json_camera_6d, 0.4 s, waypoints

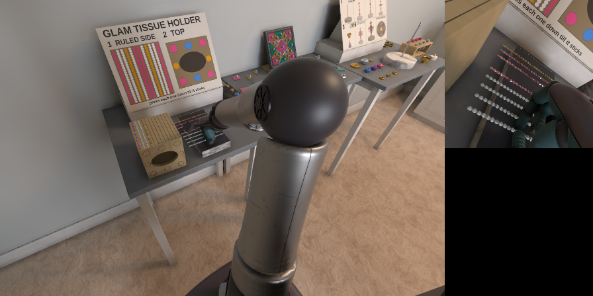R -55 -30 810, -2 66 75, -40 -69 60, 0, tips 17 37 106, 19 54 108, 6 43 72, -10 40 64, -21 39 57. Base. Camera 579, 0 -71 -71
{"arm": {"position": [-0.055, -0.030, 0.810], "rotation": [-0.915, 0.287, -0.284, -0.403, -0.691, 0.600], "gripper": 0.000, "thumb": [0.017, 0.037, 0.106], "index": [0.019, 0.054, 0.108], "middle": [0.006, 0.043, 0.072], "ring": [-0.010, 0.040, 0.064], "little": [-0.021, 0.039, 0.057]}, "base": [0.000, 0.000, 0.000]}

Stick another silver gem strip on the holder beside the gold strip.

{"arm": {"position": [-0.055, -0.039, 0.800], "rotation": [-0.896, 0.315, -0.313, -0.443, -0.675, 0.589], "gripper": 0.000, "thumb": [0.017, 0.038, 0.106], "index": [0.019, 0.053, 0.107], "middle": [0.006, 0.043, 0.071], "ring": [-0.010, 0.041, 0.064], "little": [-0.021, 0.039, 0.057]}, "base": [0.000, 0.000, 0.000]}
